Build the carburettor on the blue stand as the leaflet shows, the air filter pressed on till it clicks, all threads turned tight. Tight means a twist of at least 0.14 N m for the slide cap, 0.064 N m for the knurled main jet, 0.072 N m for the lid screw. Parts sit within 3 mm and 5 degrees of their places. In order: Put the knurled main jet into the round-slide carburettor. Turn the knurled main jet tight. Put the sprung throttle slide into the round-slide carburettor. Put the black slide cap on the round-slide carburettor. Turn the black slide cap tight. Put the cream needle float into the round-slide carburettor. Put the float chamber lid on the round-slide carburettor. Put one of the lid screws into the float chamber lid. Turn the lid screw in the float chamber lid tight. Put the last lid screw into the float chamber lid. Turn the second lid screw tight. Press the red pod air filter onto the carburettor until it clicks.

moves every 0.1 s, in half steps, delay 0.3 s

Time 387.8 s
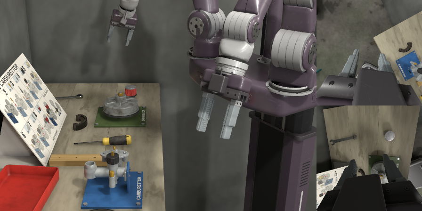C523 R457625714471592527595523523065e510524663 L530611473475591466420500560049e578518538

R517594539512478491500
R517596537512478491500
R516594535512476491500
R518590533510478492504
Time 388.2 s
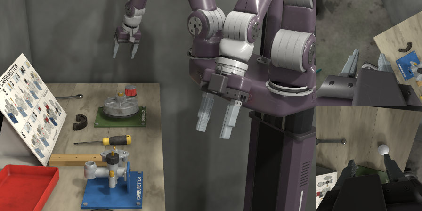C523 R460644725474592530591513540070e504537675 L530611473475591466420500560049e578518538

R514570528509482494500
R511550520507488496500
R507524511506494499500
hold
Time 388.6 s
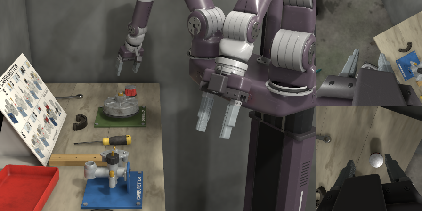C523 R463664732475591532583503555074e500553684 L530611474475591466420500560049e578518538

hold
hold
hold
hold
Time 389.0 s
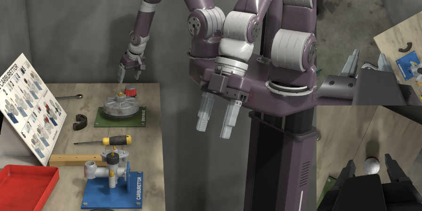C523 R464671734475591534580500560074e502561684 L530611473475591466420500560049e578518538

R502498498
hold
hold
hold
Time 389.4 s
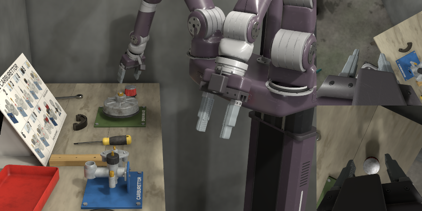C523 R464671735475591534580500560074e502561684 L530611474475591466420500560049e578518538

R508516492
R513536487
R513544487
R510542492
R507536494
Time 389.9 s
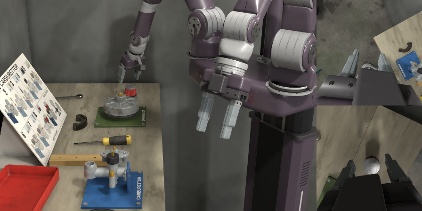C523 R465673734475591534580499560074e502563683 L530611473475591466420500560049e578518538

R503526495
R502512498
R502504498
hold
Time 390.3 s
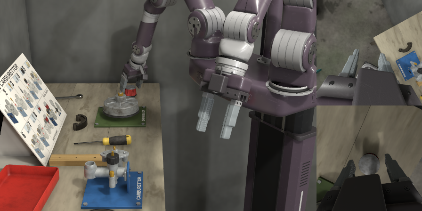C523 R467682732475591534580500560074e504571682 L530611473475591466420500560049e578518538

hold
R502498500500500500460
R502498500500500500460
R502498500500500500460
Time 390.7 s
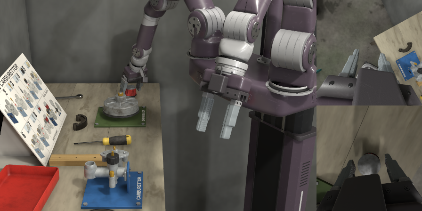C523 R467684732475591534580500560074e504574682 L530611473475591466420500560049e578518538

R500496500500500500490
R500496498500500500490
R502498498500500500490
hold
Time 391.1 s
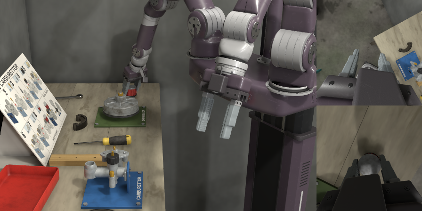C523 R467684732475591534580499560050e504574682 L530611474475591466420500560049e578518538

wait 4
R499470496
R496442491500498500500
R491418477500494500500
R484404465500492500500
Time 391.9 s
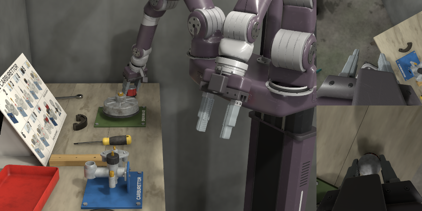C523 R467684732475591534580499560050e504574682 L530611473475591466420500560049e578518538

R478398456498490500500
R476400446498486500500
R474414430498482500500
R471428416500480500500
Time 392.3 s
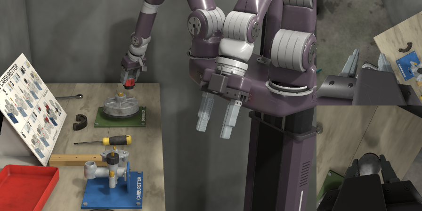C523 R465669728474590534578499563050e504559678 L530611473475591466420500560049e578518538

R467448401500476500500
R467468389498474498500
R467486380498472498500
R470496377498470500500
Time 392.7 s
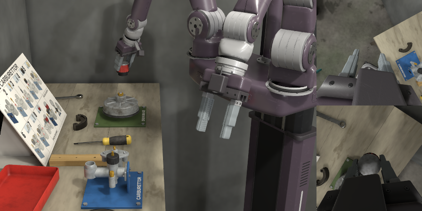C523 R459650715470590530570499571050e503540671 L530611474475591466420500560049e578518538

R475502379500468500500e503498442 Le500498500
R477502378500468500500
R480502375498466500500
R485500376498464500500
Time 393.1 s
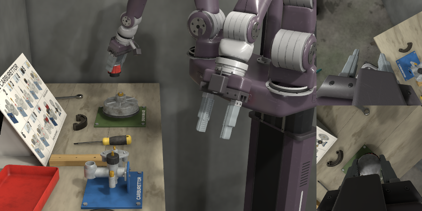C523 R452646693465591523555499584050e504535658 L530611473475591466420500560049e578518538

R489502377498464500500
R492502375498464500500
R495502376498464500500
R495502376498464500500
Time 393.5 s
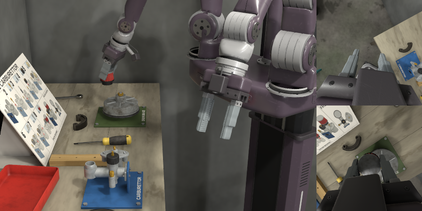C523 R448646668461591515534499594050e506536647 L530611473475591466420500560049e578518538

R495502376498462500500
R495502376498462500500
R497502376498464500500
R497502378498464500500
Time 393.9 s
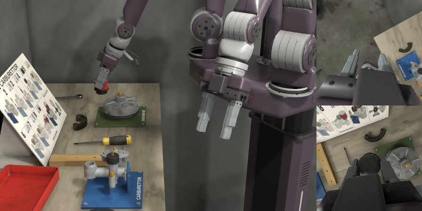C523 R445646644458591505509499600050e508536637 L530611473475591466420500560049e578518538

R499502375498464500500
R499500377498466500500
R501500377498468500500
R503502378498468500500
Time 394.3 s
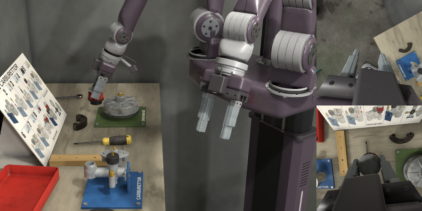C523 R443646619458591494483499599050e506536629 L530611473475591466420500560049e578518538

R506502380498470500500
R510502379498470498500
R512504380498472500500e465496426 Le500502500
R515510384498474500500
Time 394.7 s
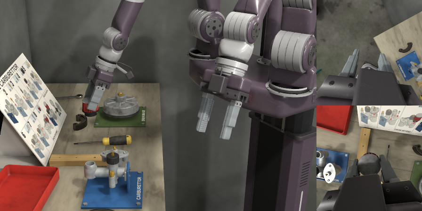C523 R442646597461591486464499593050e501537618 L530611473475591466420500560049e578518538

R515516386498474500500
R517522394498476500500
R520528399498478500500
R520530407498482500500
